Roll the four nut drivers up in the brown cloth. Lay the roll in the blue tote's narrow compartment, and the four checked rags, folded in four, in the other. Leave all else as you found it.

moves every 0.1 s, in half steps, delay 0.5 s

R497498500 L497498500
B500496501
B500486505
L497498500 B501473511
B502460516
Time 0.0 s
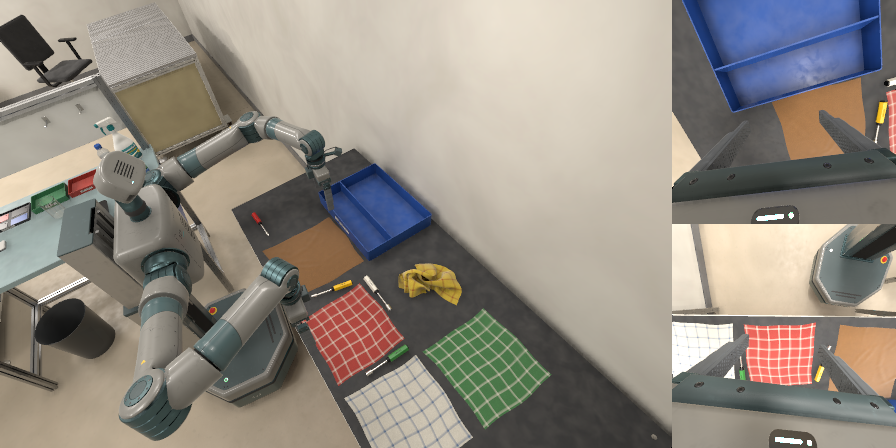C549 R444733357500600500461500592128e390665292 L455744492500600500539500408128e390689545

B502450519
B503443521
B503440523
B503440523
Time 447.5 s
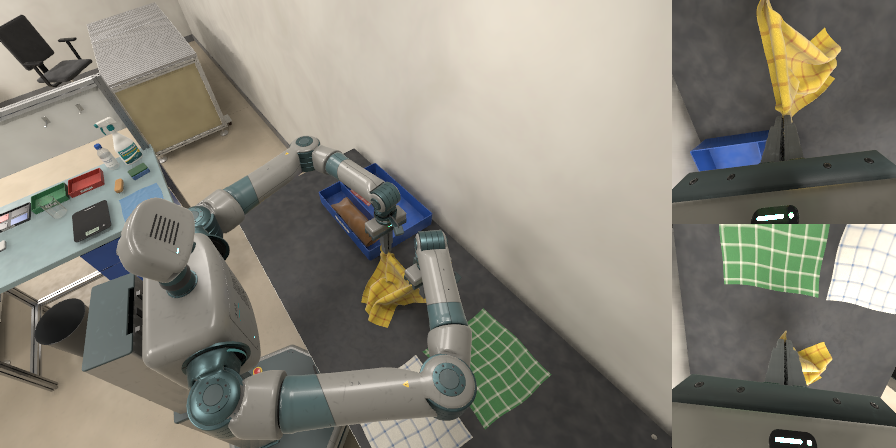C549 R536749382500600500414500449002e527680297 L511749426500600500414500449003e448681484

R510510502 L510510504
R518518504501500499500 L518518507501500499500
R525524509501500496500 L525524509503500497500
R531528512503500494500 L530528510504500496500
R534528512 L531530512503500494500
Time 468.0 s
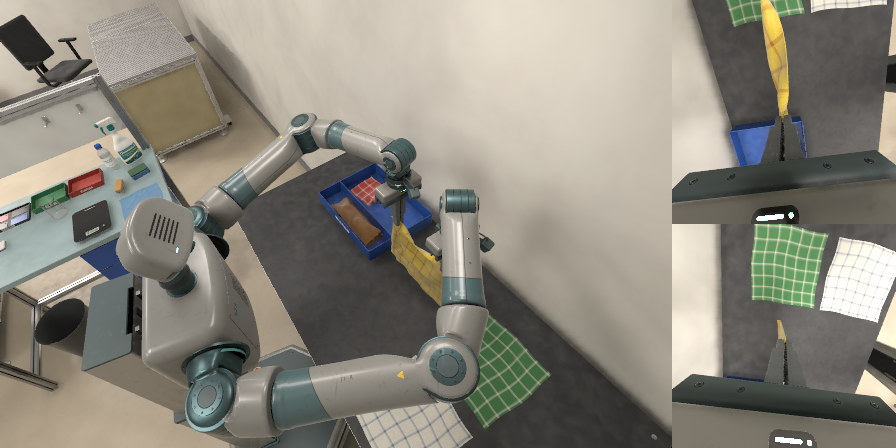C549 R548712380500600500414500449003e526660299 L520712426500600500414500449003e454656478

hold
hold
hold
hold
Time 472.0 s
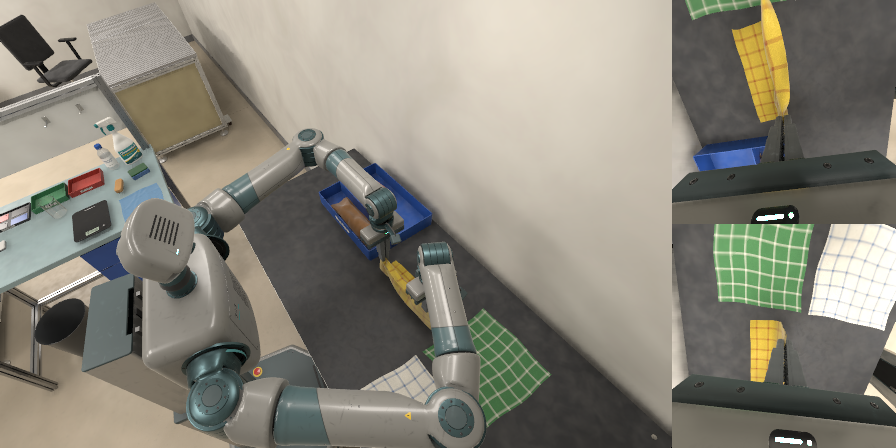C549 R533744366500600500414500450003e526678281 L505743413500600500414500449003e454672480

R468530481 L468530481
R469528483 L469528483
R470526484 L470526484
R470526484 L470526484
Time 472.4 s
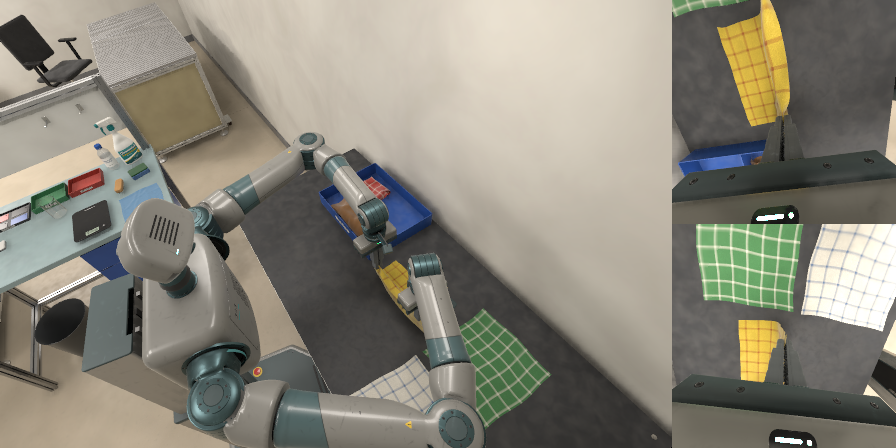C549 R528749363500600500414500450003e526682277 L500749410500600500414500449003e453676480

R470526484 L470526484
R476522487 L475522486
R482516490 L482516490
R489508494 L489508494
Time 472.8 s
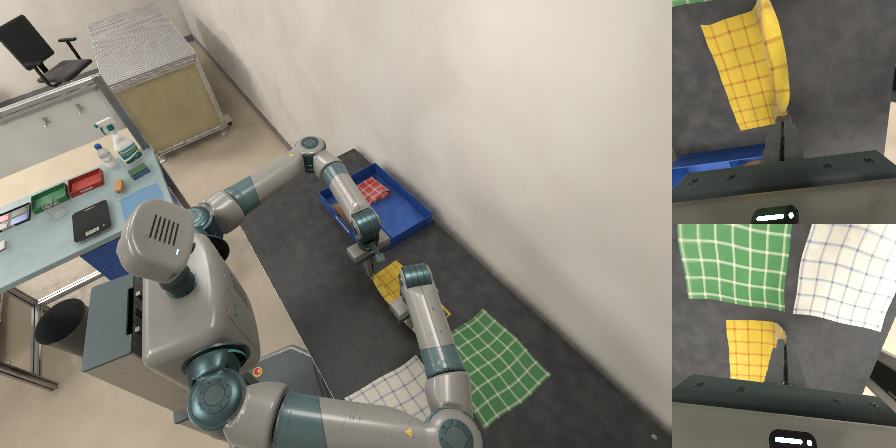C549 R522754360500600500414500450003e525685274 L495754406500600500414500449003e453680480

hold
hold
hold
R497498500
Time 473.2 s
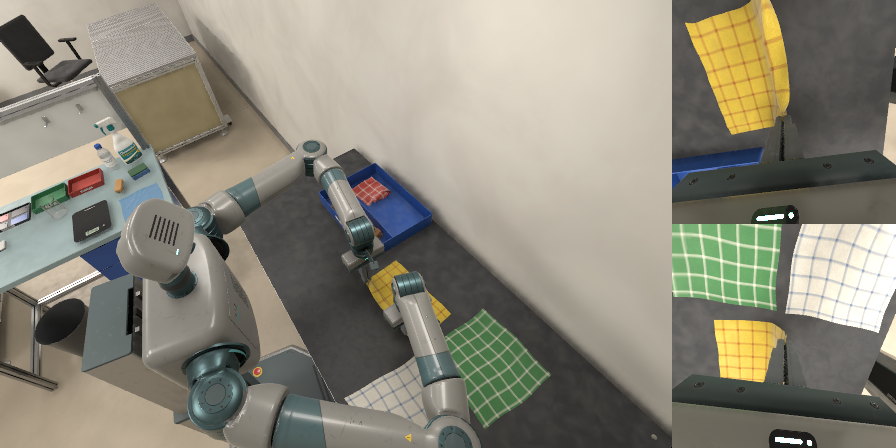C549 R518759357500600500414500450003e524688272 L491759404500600500414500449003e454683479

hold
L497500500
R496498501 L497500503
hold
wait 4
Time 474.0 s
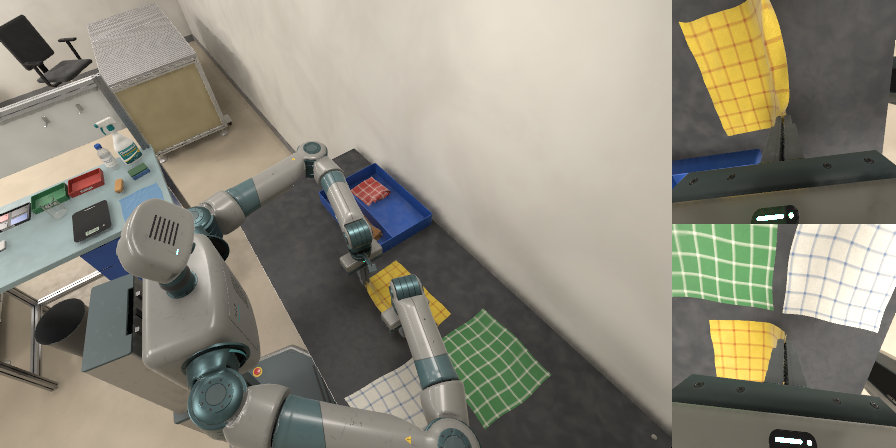C549 R517760357500600500414500450003e524689272 L490760403500600500414500449003e453683479

hold
R506498503499498501500 L503498503499498501500
R514498509497498503500 L510498507497496506500
R527498516494496508500 L521498513496496510500
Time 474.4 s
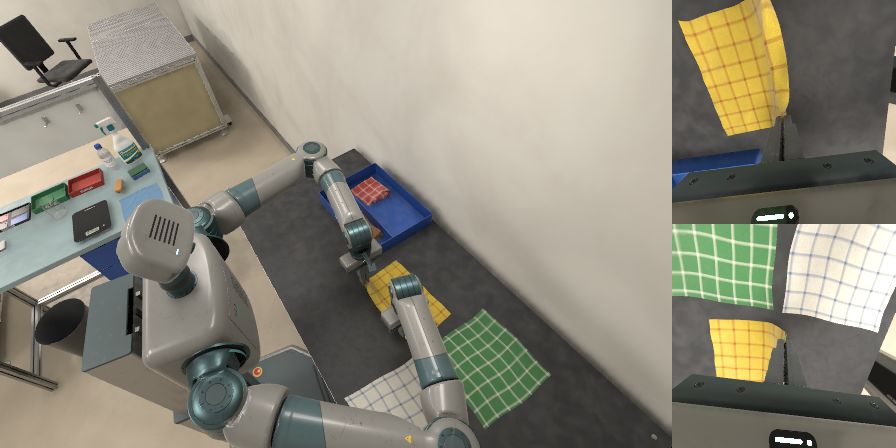C549 R517760357500600500414500450003e524689272 L490760404500600500414500449003e453683480

R535500522494496511500e507494541 L529500519493496513500
R539500526491496514500e508492548 L534500520490496515500
R542500526491496514500 L535500522490494515500
R541502527491496514500 L535500522490494515500
R542502526491496514500 L534502523490496515500
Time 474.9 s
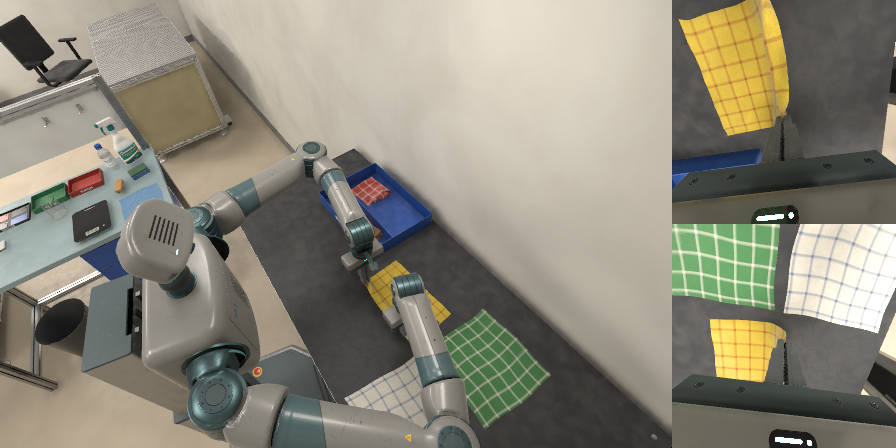C549 R519760358498600499414497449003e524688274 L491760405497600499414497448003e453684480

R541504527490496513500 L534504523488496517500
R541506527490496513500 L534508523488496517500
R539510529491496511500 L535510524488496517500
R539512526493496513500 L535512524487496518500
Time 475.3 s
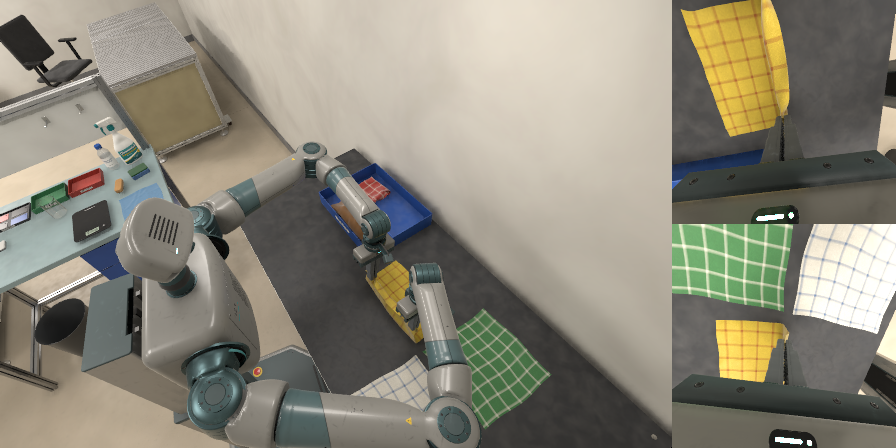C549 R527760363489599493416487447003e526687283 L498760408488599493417486446003e453684480

R538516524491498511500 L535516524487498518500
R537520523491498511500 L534520523487498518500
R534526523493500510500 L531526523490498518500
R531528523494500508500 L532528522488498517500
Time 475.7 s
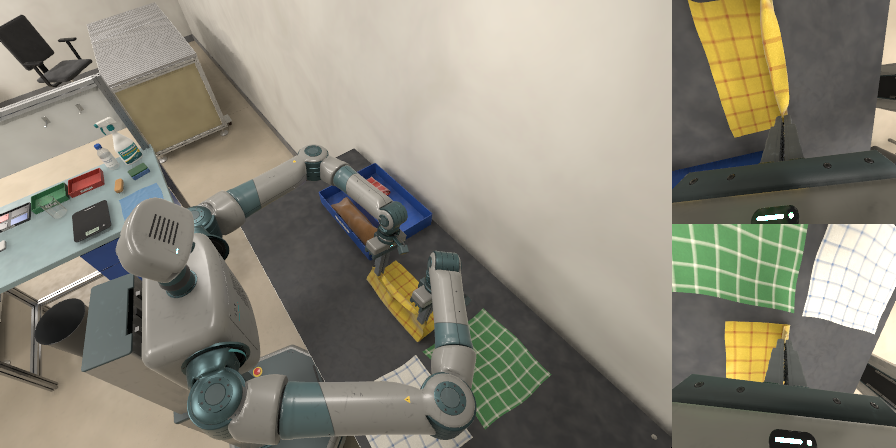C549 R534761368481597487419477446003e526688294 L504762413478596485420474446003e454687478

R528530520494500506500 L528530520491500514500
R525530517494498506500 L525530517493500513500
R522532514 L521530516494500508500
R518532513497500503500 L518532513496500507500
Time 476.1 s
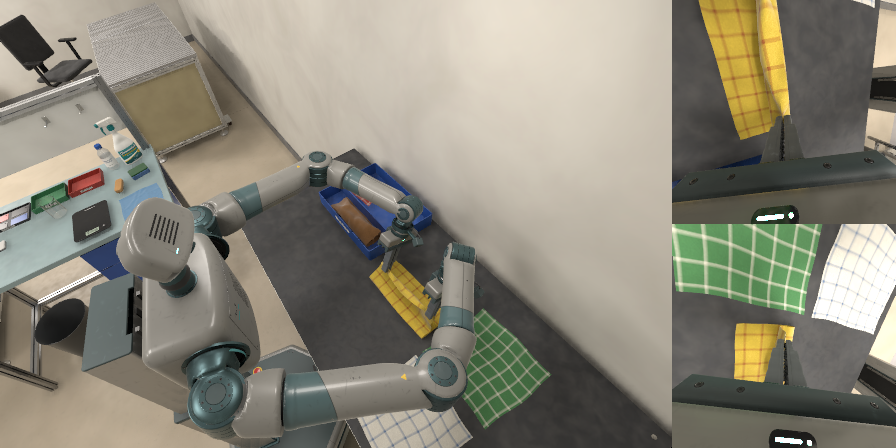C549 R541765372473595482422468446003e525690306 L510765417467592477425460448003e458691473

R517534512499500501500 L517534512496500507500
R515534510499500501500 L515534510497500506500
R514530509 L514532509499500504500e527516451
R510528507 L510528507500500503500
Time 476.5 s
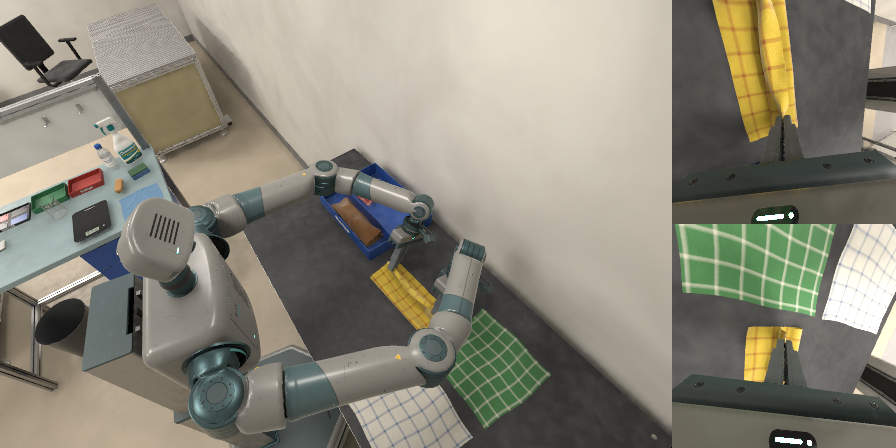C549 R546771376469593479424462447003e522693318 L515771421460587472428451450003e462696466

R506522503 L507520504499500501500
R503516500 L503514503
L500508500
hold
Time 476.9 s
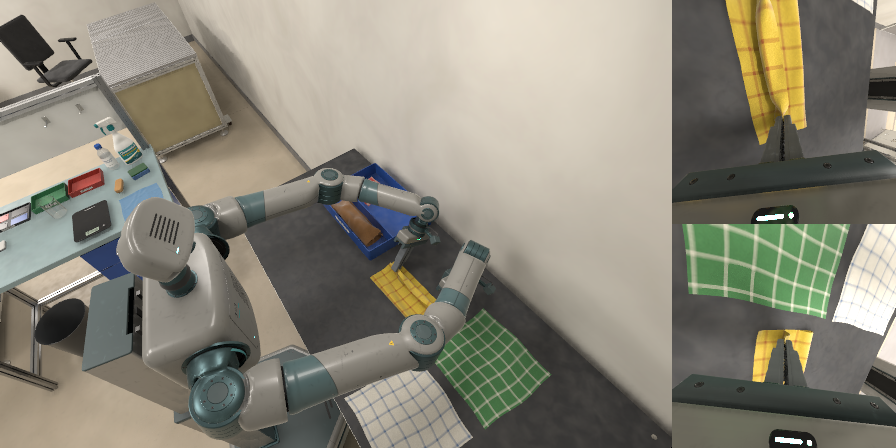C549 R549777378467592478424461448003e518697327 L518777423457585470430447452003e465700460

hold
hold
hold
hold
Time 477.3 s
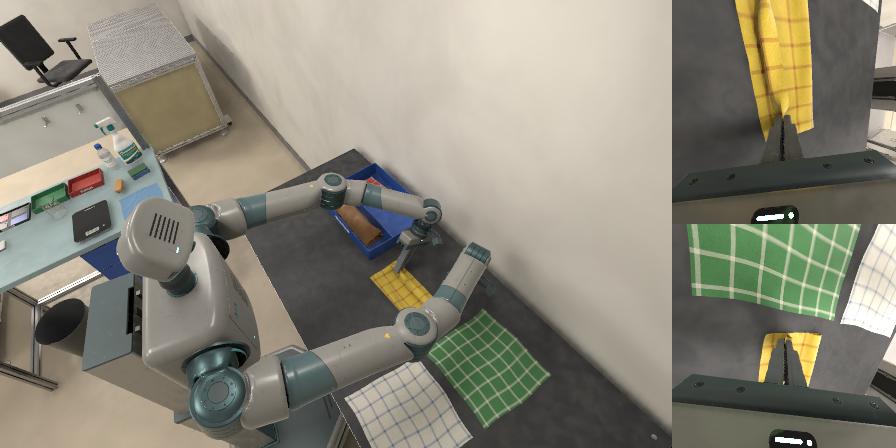C549 R550780379468592478424461448003e516698331 L519780424456584469431446452003e467701457

R496498496 L497498500500500503500
hold
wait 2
R494496497
hold
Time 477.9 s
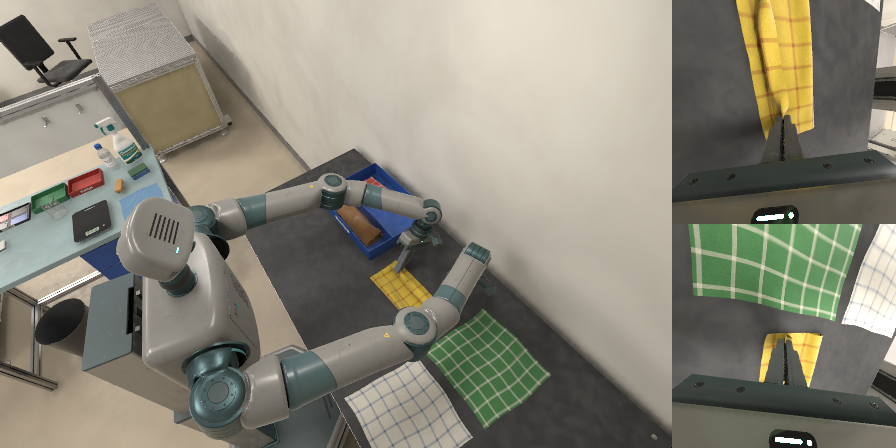C549 R550780379468592478424461448003e516698331 L519780424456584469431446452003e467701456

hold
R493488496 L494488497503500494500
R489478491501500499500 L490478493509500489500
R480462486503500494500e523476441 L480462488513500482500
R472452483506500492500 L472452480514500478500
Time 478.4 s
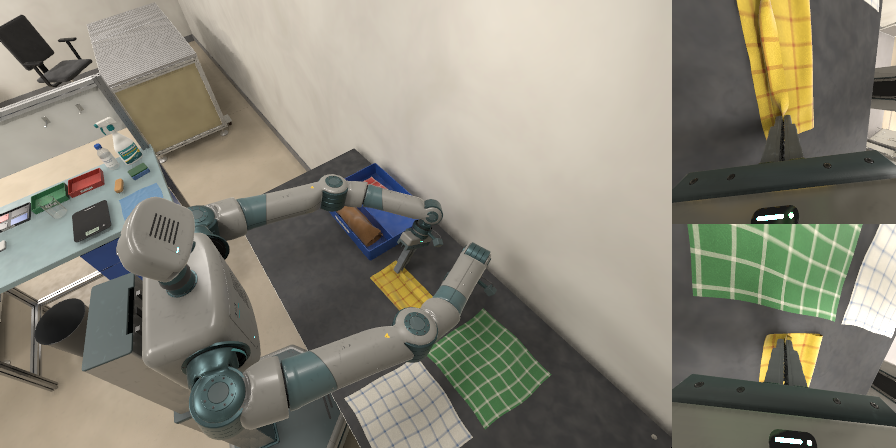C549 R550780379468592478424461448003e516698331 L520780424455584469431445452003e468701456

R466446477509500489500 L465446476513500476500
R462446476509500489500 L462446473513500476500
R459450473510500487500 L459450473513500479500e474456545
R457454470510500487500 L458454471513500482500e477460537
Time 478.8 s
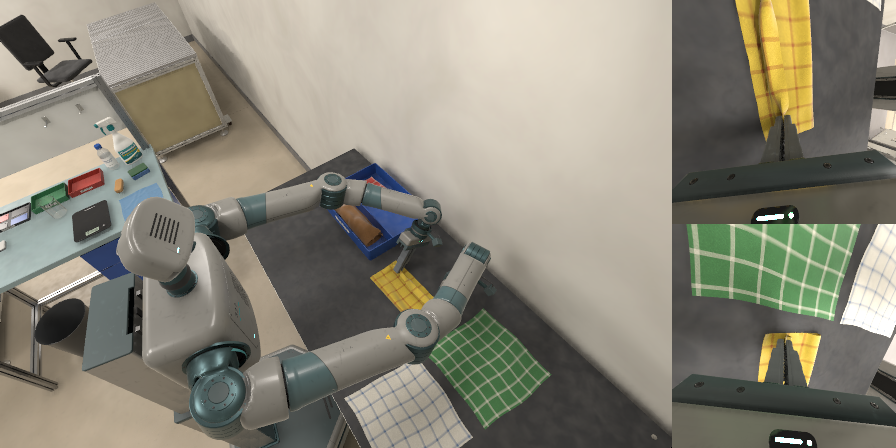C549 R550778378468592478424462448003e519697326 L519779423458587472429450450003e465698462

R454460467511502486500 L454460470513500482500e481464529
R449466465511502486500 L449466465513500482500
R445474464513500485500 L447474465513500479500
R445480464512500483500 L445480464513500479500
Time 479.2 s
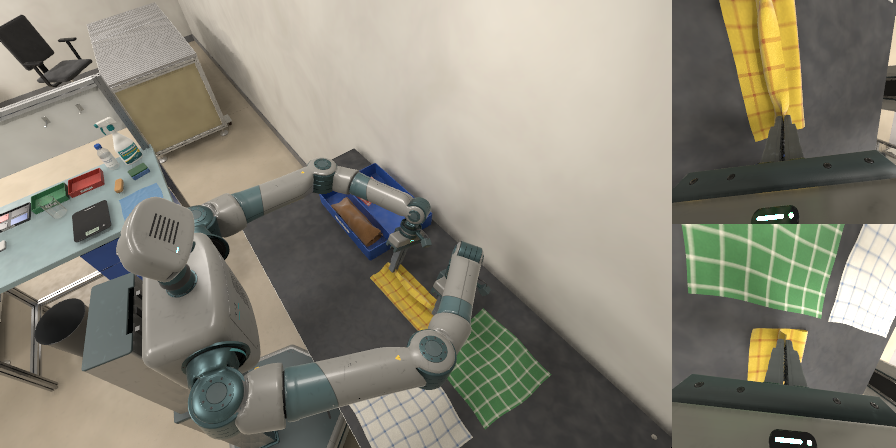C549 R544770375475595482422470446003e524691309 L513770420472594480423465447003e458691473

R445486464513500482500 L445486464513500479500
R444490463513500482500 L444490463514500480500
R444500463514500483500e491502428 L444500463514500480500
R444510463513500482500e489506435 L444510463513500482500
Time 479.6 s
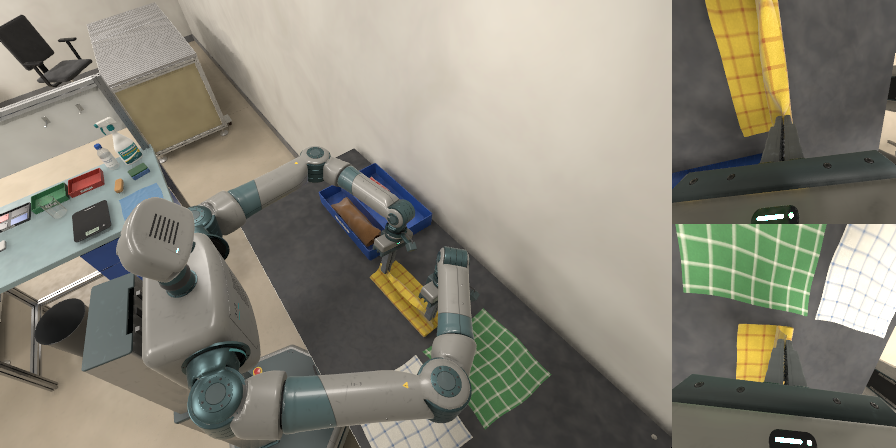C549 R537764369484598489419481445003e526688293 L506764414483598489420479444003e454685479

R447522465511500486500 L448522464510500485500
R448530470509500489500 L451530467509500489500
R459532475506500494500 L461532474506500492500
R472528483 L472528483
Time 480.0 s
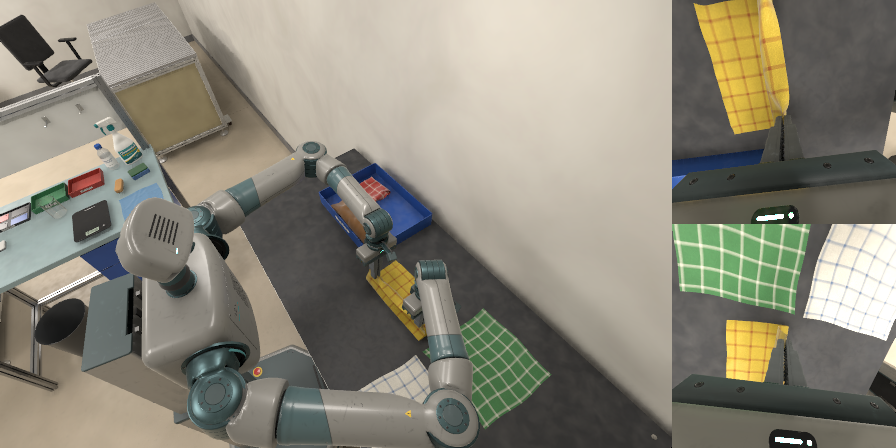C549 R527761363496600497418495443003e525688279 L497762408495600497418494443003e453683480

R489518494497500503500 L489518494499500501500
R503510503494500508500 L503510503494500508500
R518506513489500514500 L520504514489500514500
R528506520487500518500 L527506522487500518500
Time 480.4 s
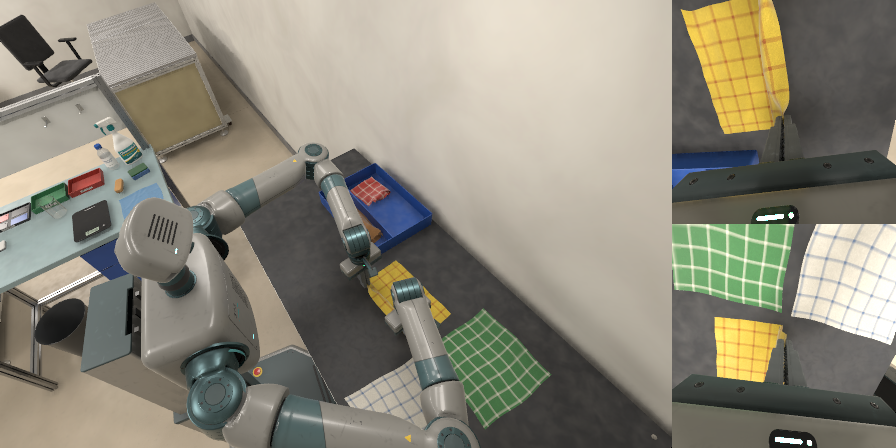C549 R519765357505600503418506444003e523691270 L488765402504600503418506443003e455686477

R532504524487500521500 L532506524486500520500
R534504526487500521500 L534508526486500520500
R535504524487500518500 L536506526487500518500
R536506526487500518500 L536506526487500518500
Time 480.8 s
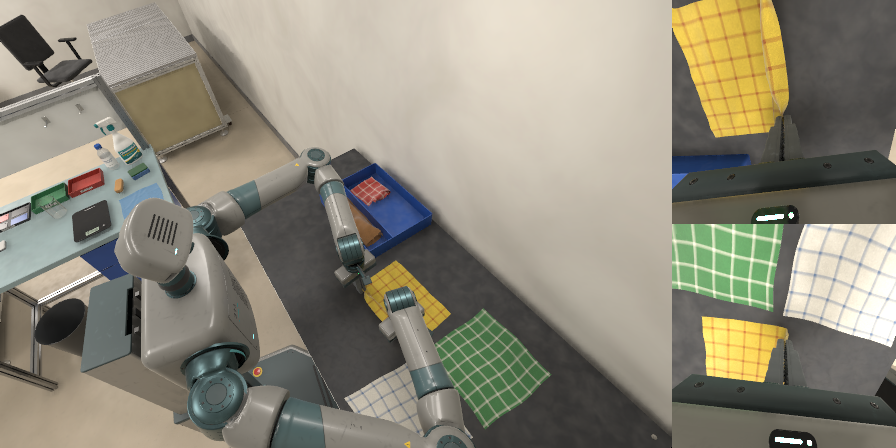C549 R517769356503600502418503443003e523692271 L487769401503600502418503443003e454688478

R538508527488500517500 L539506526487500518500
R538508527490500515500 L539508526487500518500
R538508527489500514500 L539508526488500517500e517508480
R539508526490500513500 L538508527488500517500
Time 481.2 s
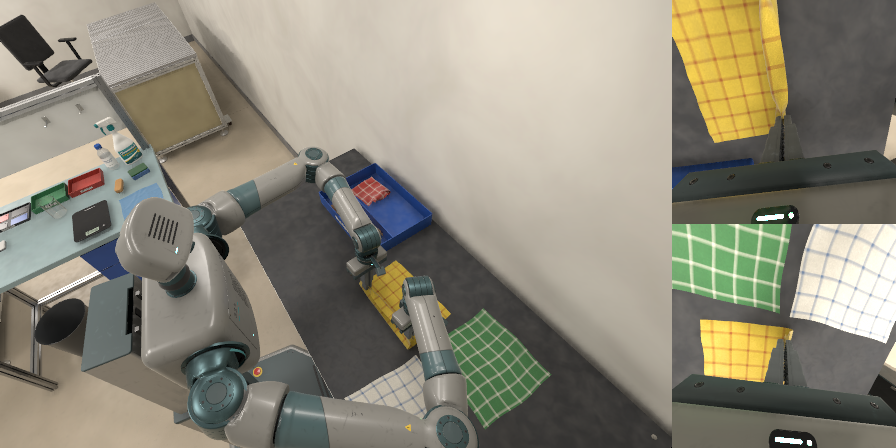C549 R523770360490599494418488444003e525692281 L492770405491599494418489444003e453690479

R538510524491500511500 L538508527488500517500
R537510523493500510500 L536510526488500517500
R535512524493500510500 L534512523488500517500
R534512523494500508500 L534512523490500515500
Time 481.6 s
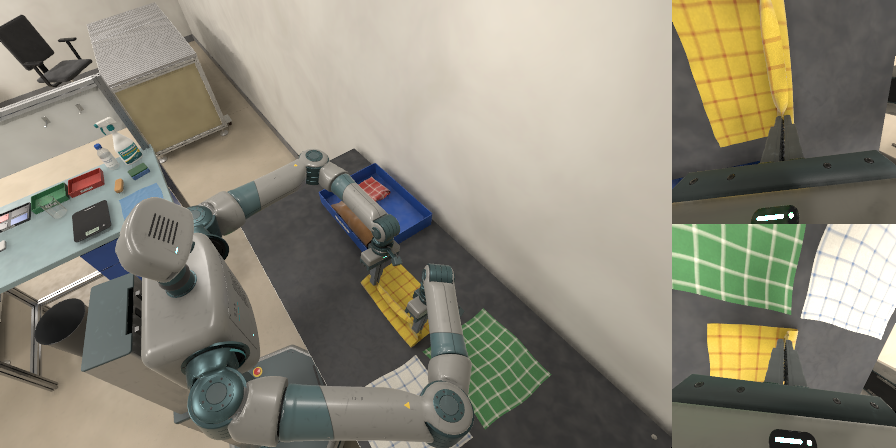C549 R530772365480597487420476445003e525693293 L499772410479597486420475445003e454692478

R534514523494500506500 L534514523490500515500
R532514522496500504500 L534516523491500514500
R531514520 L531514520493500513500
R525514517 L527512519494500508500
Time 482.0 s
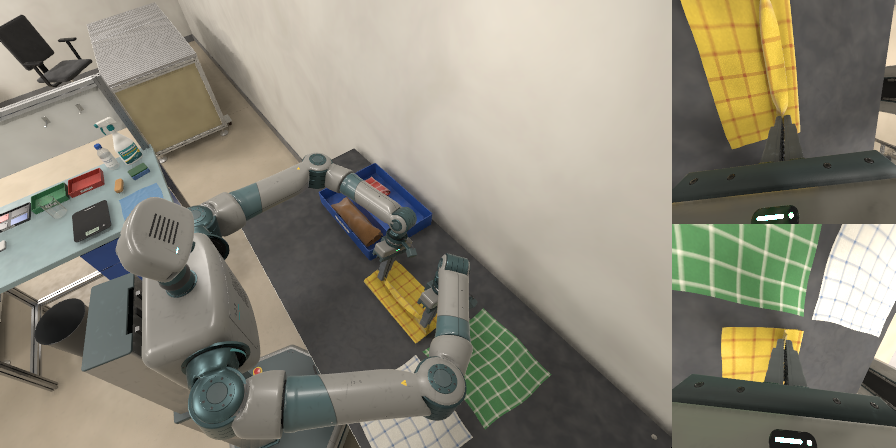C549 R537773369472594482422467447003e524695305 L506774415469593479424463447003e457694473

R522512514 L522510514496500507500
R518510513 L518512513497500506500
R515508510 L514508509497500506500
R511506506 L510506507
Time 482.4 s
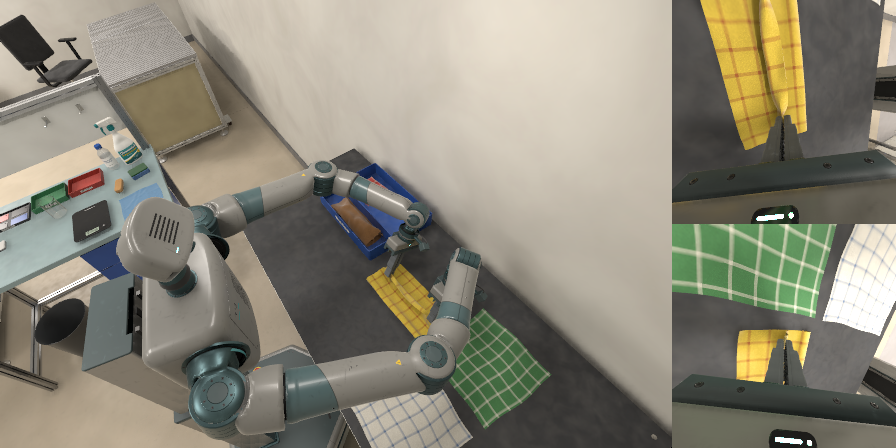C549 R544776374467592478424461448003e521697317 L513777419460587472428451451003e462698466

L506502503
R500500500
hold
hold
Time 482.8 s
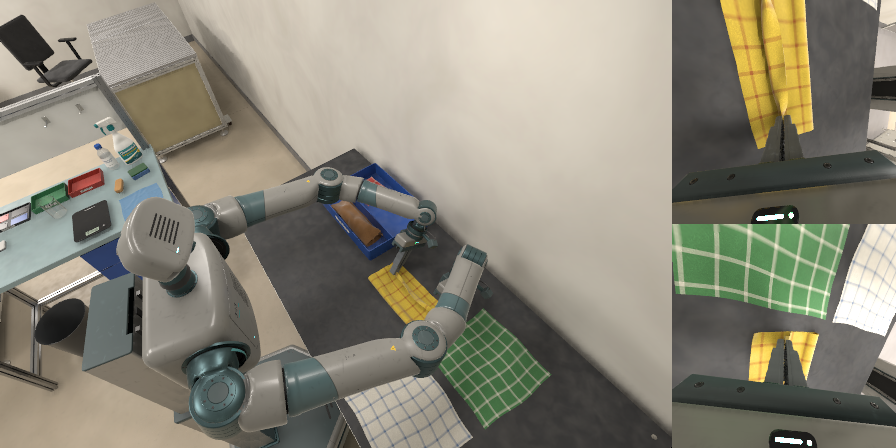C549 R547778376467592478424461448003e519698325 L517779422457585470430447452003e465700460

hold
L497498500499500501500
hold
hold
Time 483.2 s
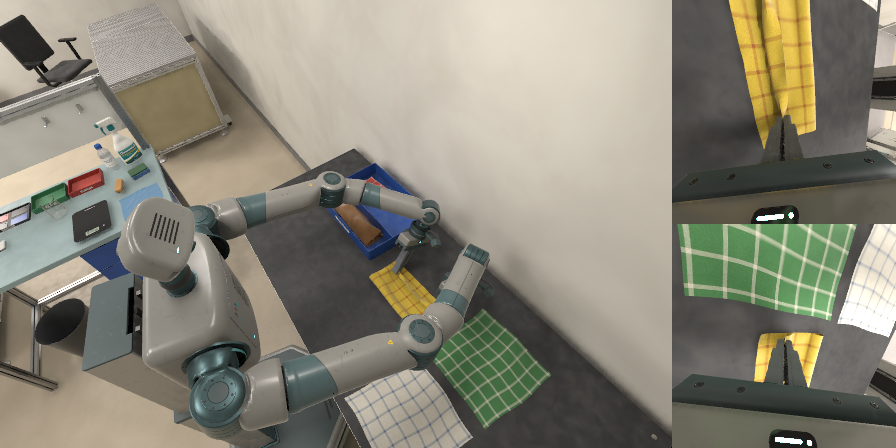C549 R549779377468592478424461448003e518698326 L518780423456584470431446452003e466700459

R500498500
R501498501 L499498499
R507500504 L501500501500500503500
R510500507 L503502503499500504500
R513502507 L503502503
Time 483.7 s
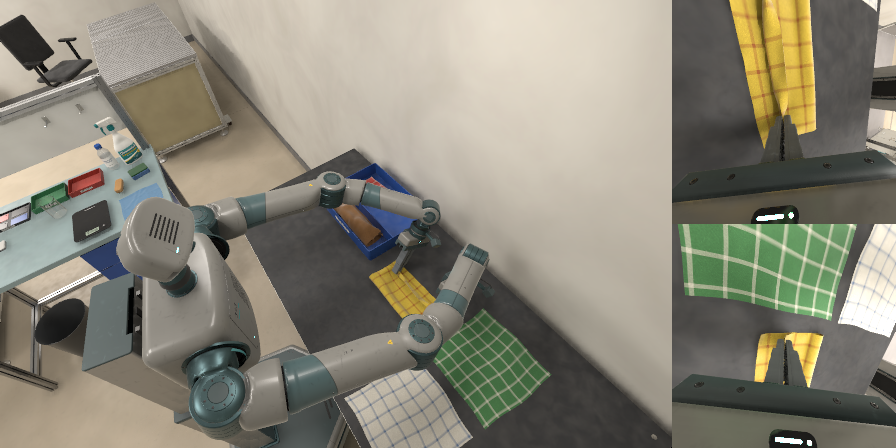C549 R549780377468592478424461448003e518698326 L518780423455584469431446452003e466701458

R510502507 L500502503499500504500
R507500504 L500500503
R503498503 L499500501
R501498499
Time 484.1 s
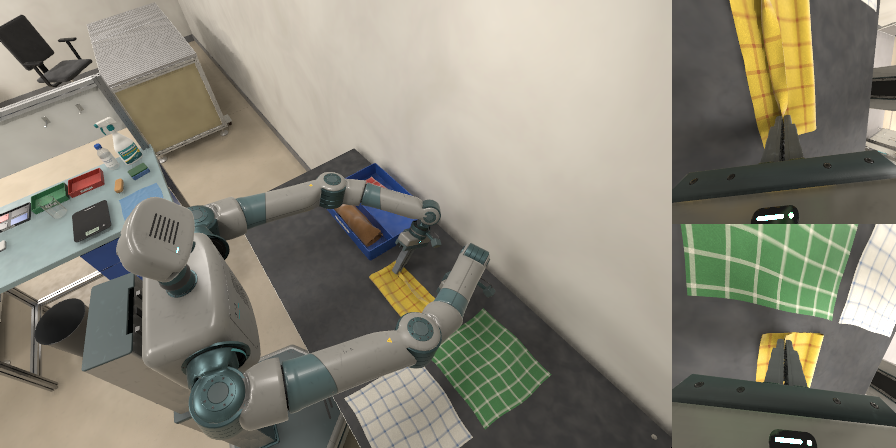C549 R550780378468592478424461448003e517698330 L518780423455584469431445453003e467701456

hold
hold
hold
R494496497
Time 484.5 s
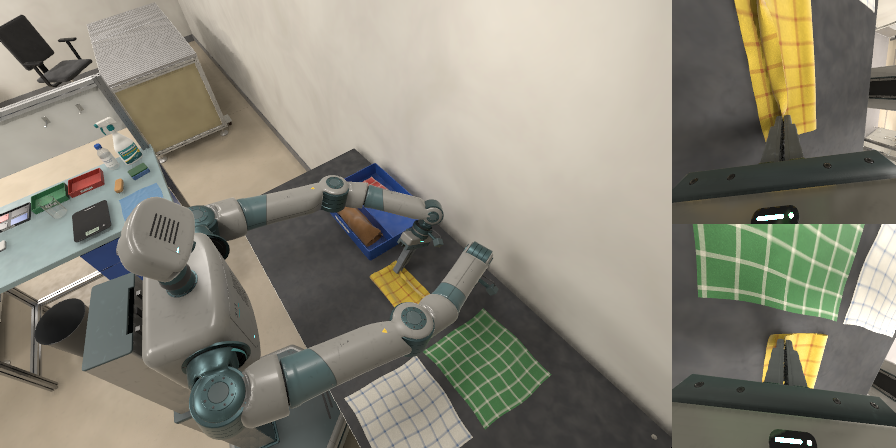C549 R552780380468592478424461448003e514698336 L519781424453582468432443453003e469702454

hold
hold
L496496499
hold
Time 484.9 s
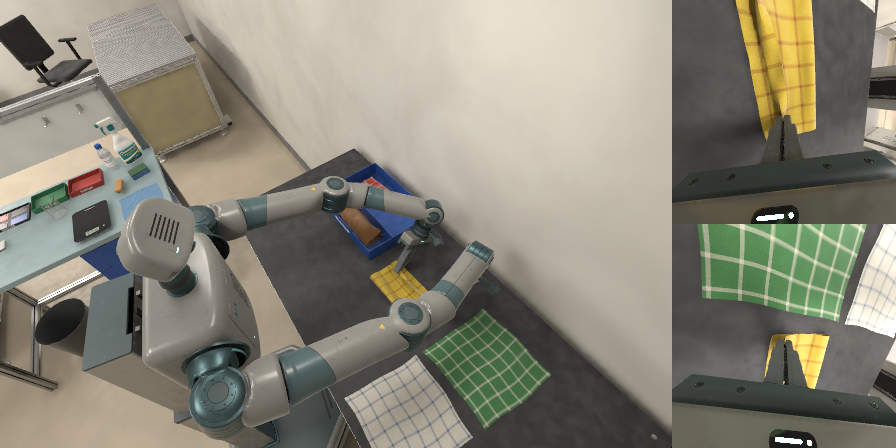C549 R553781380468592478424461448003e514698337 L519781424453582468432443453003e469702454

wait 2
R496498496500500500504 L497496497500500500510
R496496496500500500507 L499496499500500500506
R497496497 L500496500
R496496499500500497504 L500496500500500500505
R497496500501500496500 L501496501
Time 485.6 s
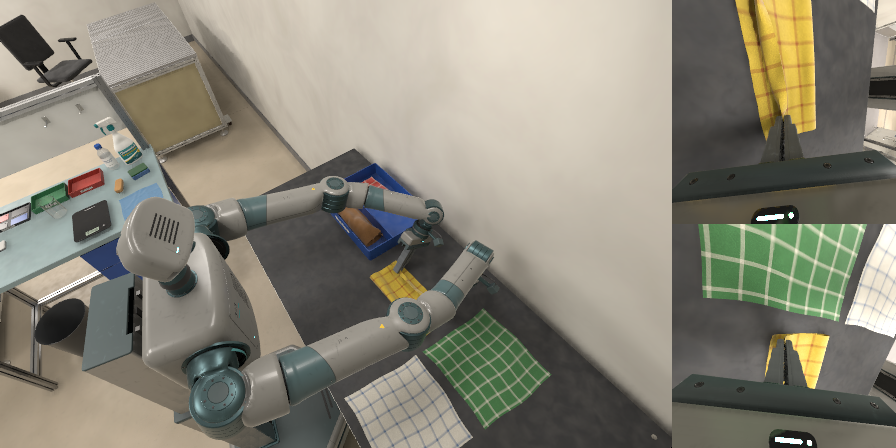C549 R553780380468592478424461448003e514698337 L519781424453582468432443453003e468702454

R499496499503498494505 L503496503500500500505
R504494499504500496500 L507496504
R507494501506500494504 L511494506500500500504
R508492506504500493500 L513494507
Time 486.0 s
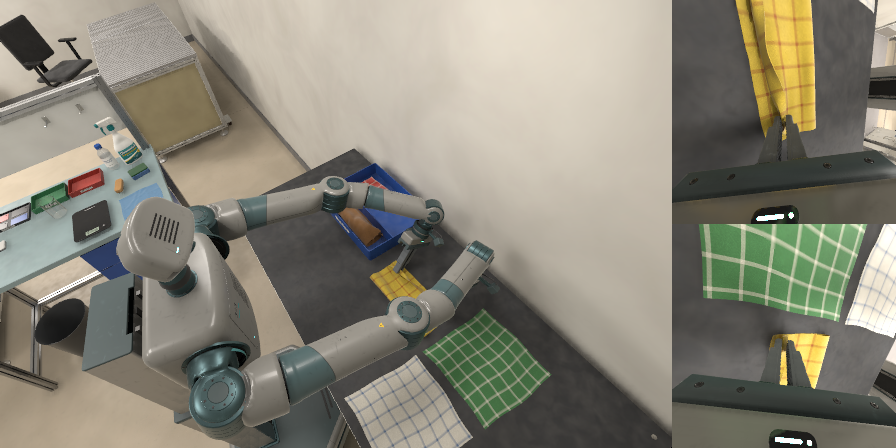C549 R553780380468592478424461448014e513698339 L519780424453582468432443453012e469702453

R508494506506500492500 L514494509
R513492507507500490500 L518494510501500499500
R518492507510500487504e510488482 L521490513501500496504
R522488512510500485500 L525488514504500493500
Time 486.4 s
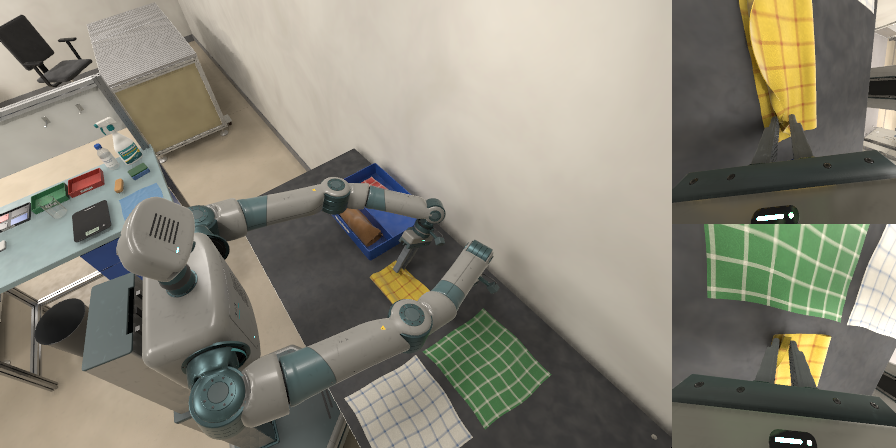C549 R554780381470593480423464447023e515697335 L521780425453582468433443453023e470701451

R522486512512500483500 L527484519507500490500
R518478513512500483500 L524478516511500486500
R515470510512500483500 L518472513514500480500
R513460507512500483503 L514462511516500476503e469456597
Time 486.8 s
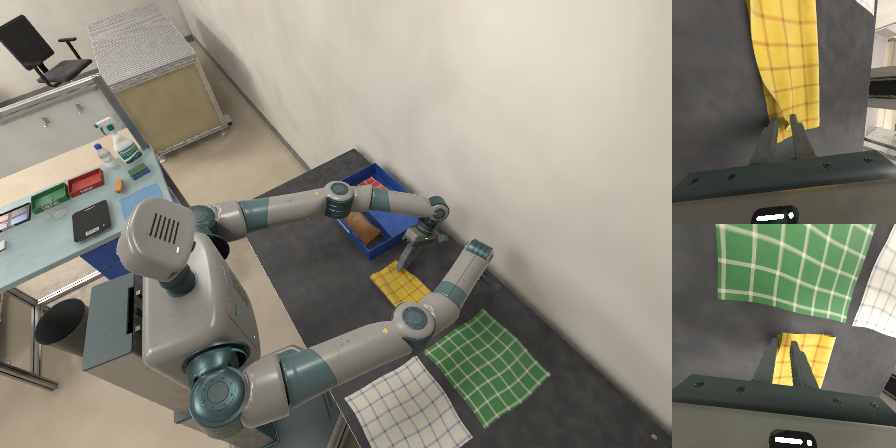C549 R557779383475595483421470446027e517696332 L524780427453582468433443453027e474701443

R507446507510500485500 L513446510517500472500
R506438503510500487500 L510438507517500472500
R503440500 L506438503516500473500
R501454499504500496500 L501452501513500479500
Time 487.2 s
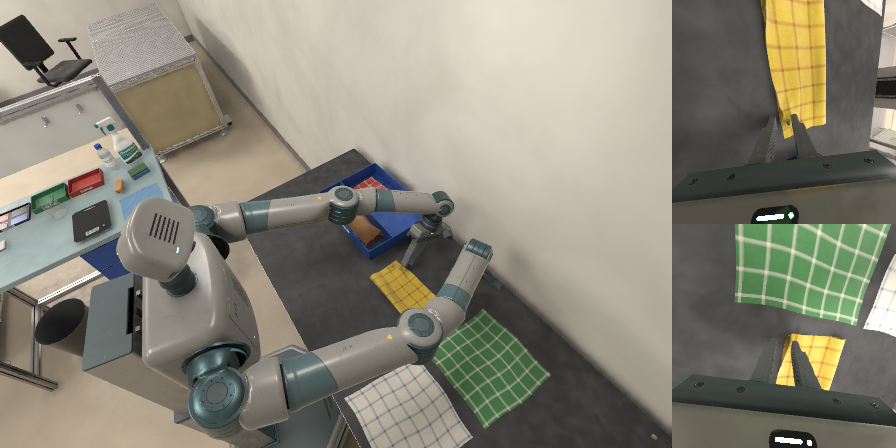C549 R561777385484598489419481444027e520693325 L530777430458586471429449451027e474697444

hold
R497490500 L500488500
hold
hold
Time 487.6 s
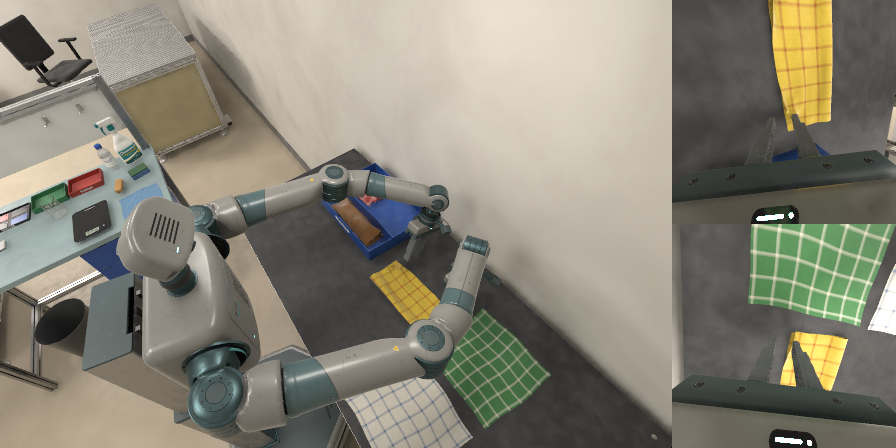C549 R563768386493600495418492443030e523687316 L533769432472594481422467446030e468687461

hold
L494498491501494499497
L493500482504484499492
L489504469507472496500
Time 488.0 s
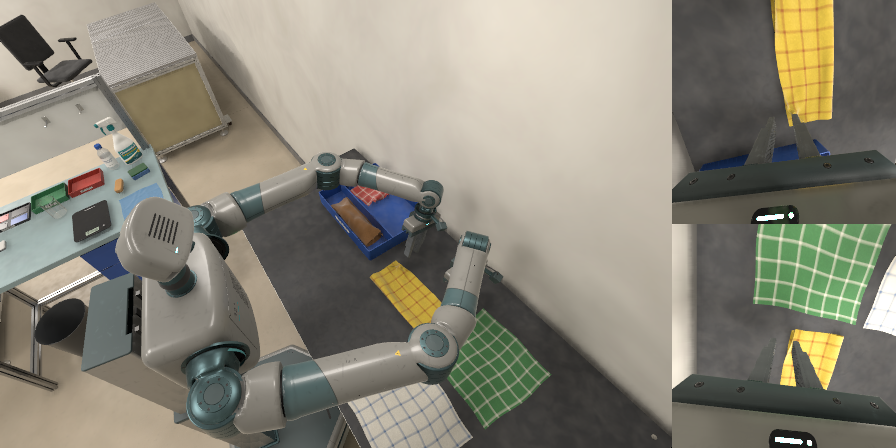C549 R563764386495600496418493443030e523686315 L533764432479597486420475445030e466684464

L486510460509464497494
L481516457507460496500
L478520457506456497494e493506510
L472524463504456496500
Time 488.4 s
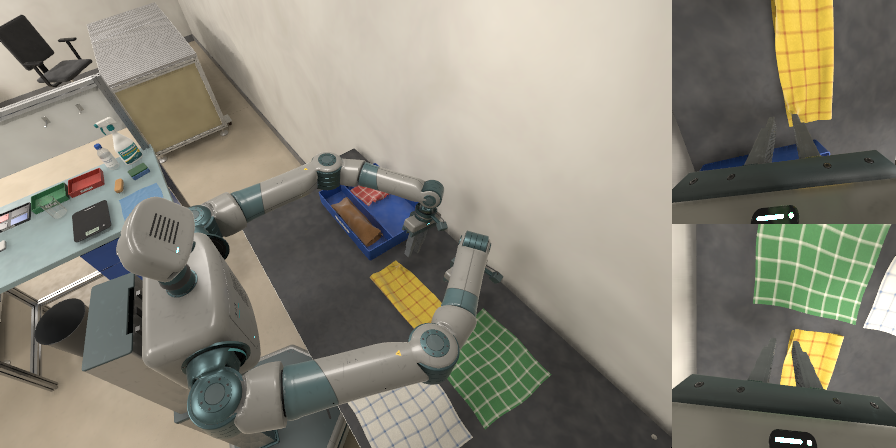C549 R563764386494600496418493443030e523686315 L533764431479597486421475444022e465684465

L471526467503456497500
L465530473500456497500
L463532477499456499490
L462540481496456499500
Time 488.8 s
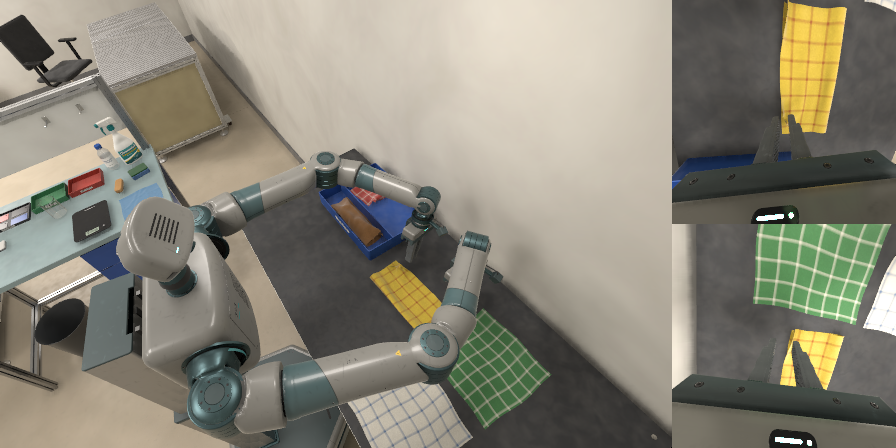C549 R563764386494600496418493443030e523686315 L531766425484598487434479427010e464685467

L463544485493460499500
L472544494492472500500
L483538503492484500500
L491530511493492501500
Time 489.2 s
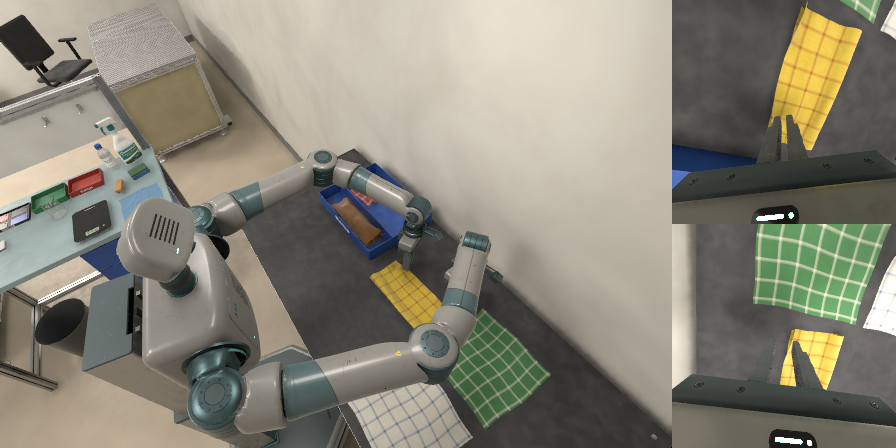C549 R563764386494600496418493443030e524686315 L526771419490598485456482412000e460687472

L497522517494496500500
L500512520
L500502523e497500503
L500498523
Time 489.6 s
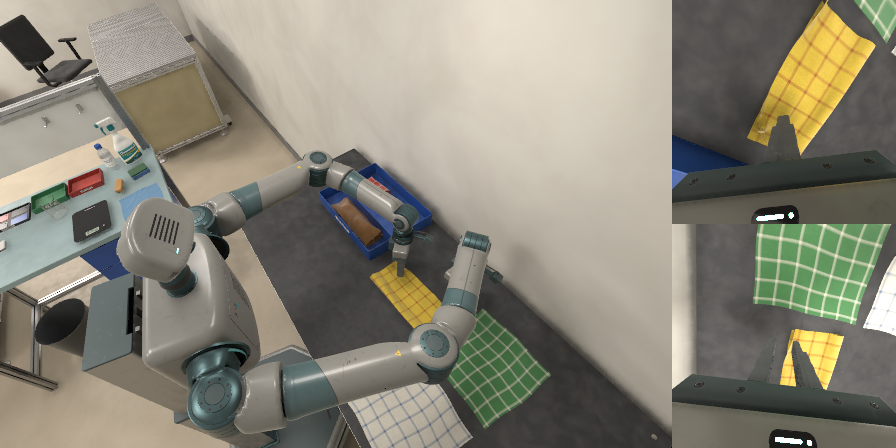C549 R563764386494600496418493443030e524686315 L521779418494598480475479405000e455692476

L500498525
L501498524
L501498524
L503498523
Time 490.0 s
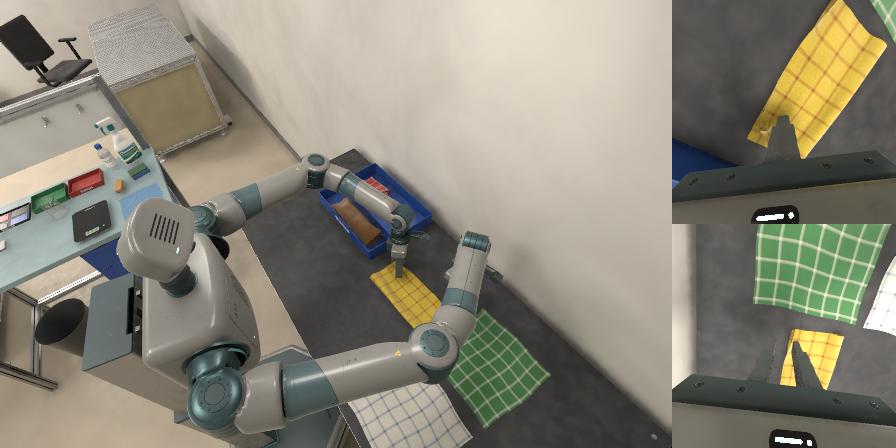C549 R563764386494600496418493443030e523686315 L521783421495597477478476405000e453695478

L503498523
L503498523
L500498523
L500498520
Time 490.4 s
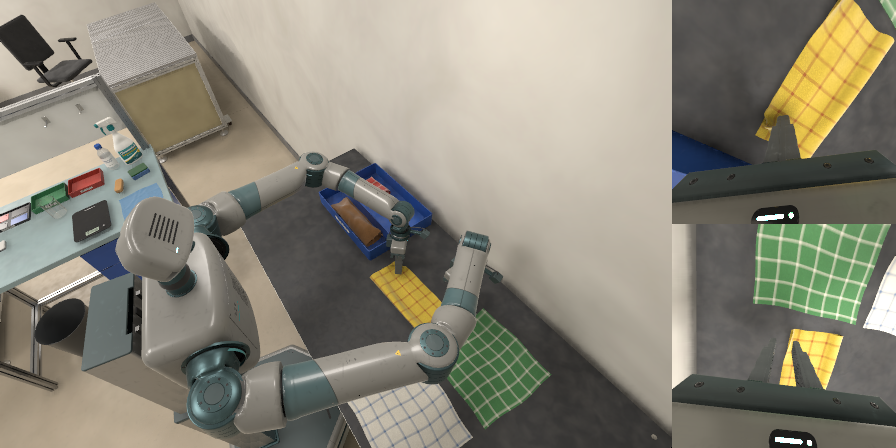C549 R563764386494600496418493443030e523686316 L521783425495597477478476406000e451694479

L500498514
L500498508
hold
hold
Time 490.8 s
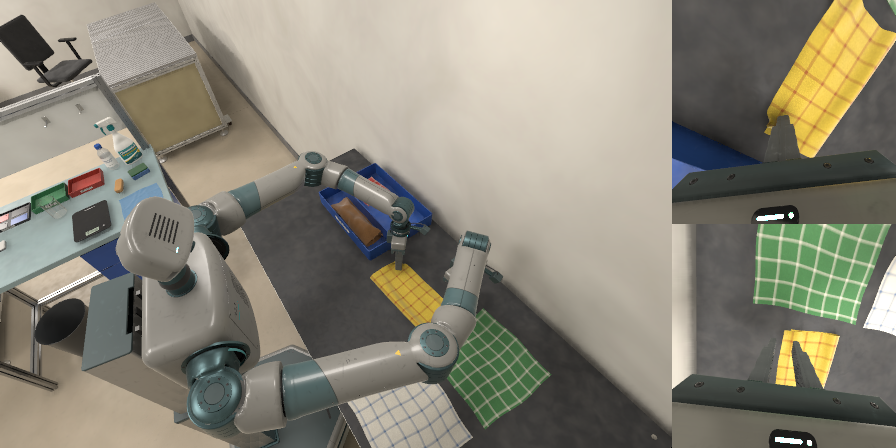C549 R563764386494600496418493443030e523686316 L521783429495597477478476406000e450694480

hold
hold
hold
hold
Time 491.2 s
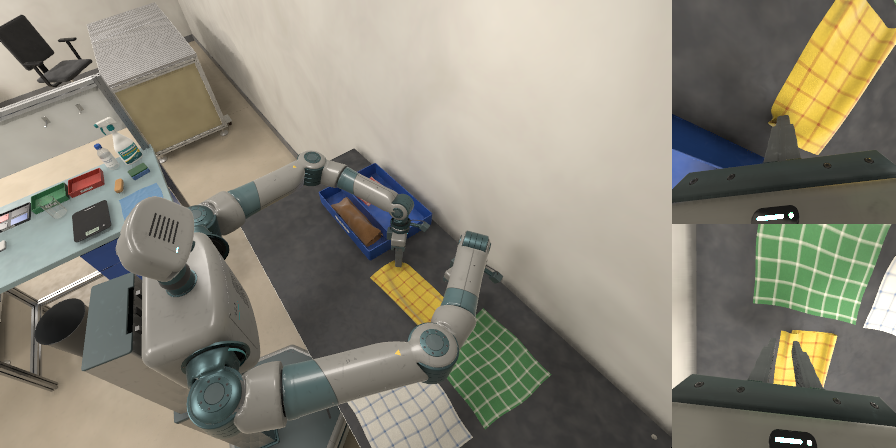C549 R563764386494600496418493443030e523686316 L522783432494597477478476406000e450694481

L500498497
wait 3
L500492500
L499488501503496500500
L500480503506492500500
L497476503508488500510
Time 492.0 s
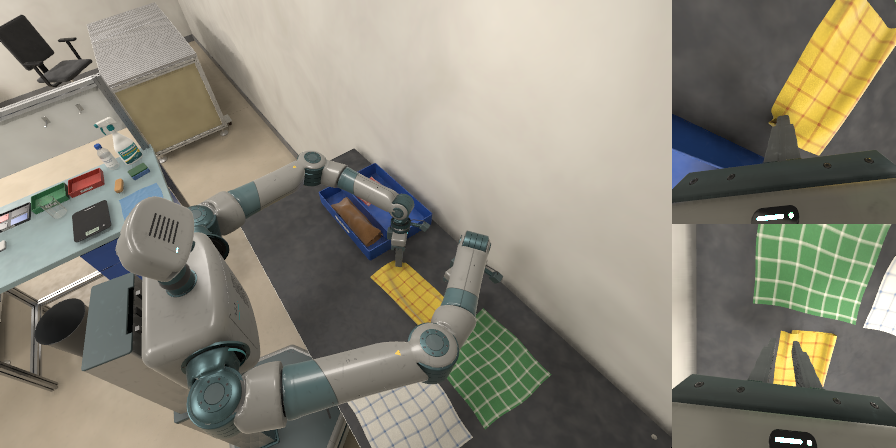C549 R563764386494600496418493443030e523686316 L522783432495597477478476406000e450694481

L500470503510484502507
L500468503513478502512
L501466504513472502500e516470493
L503466503514468503515
L506466506513466502500
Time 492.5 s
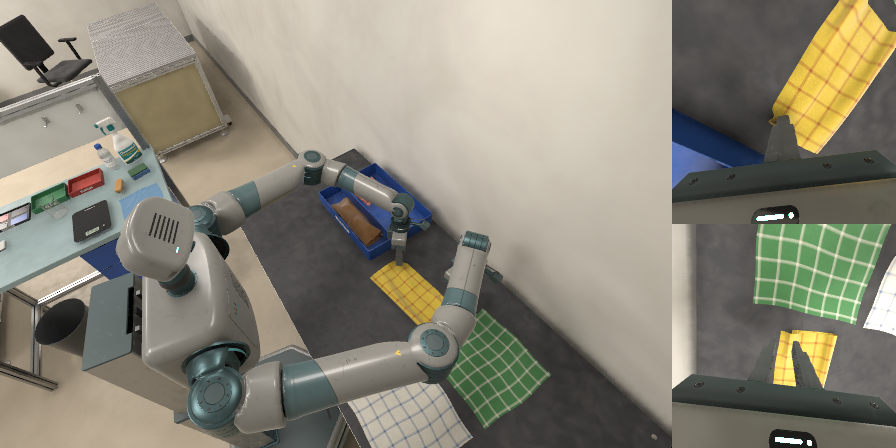C549 R563764386494600496418493443030e523686316 L522781432495598479481478404000e450692481

L506470503513466502508
L507476501510466502500
L508482500508466503503
L507488501507470501500
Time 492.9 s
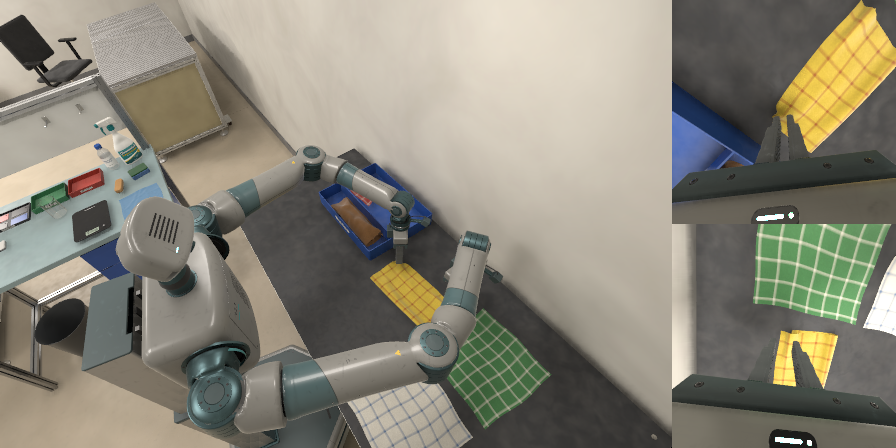C549 R563764386494600496418493443030e523686316 L522775433497599486496485401019e451687481

L506492500504478501500
L501496499503486500500
hold
L499498499
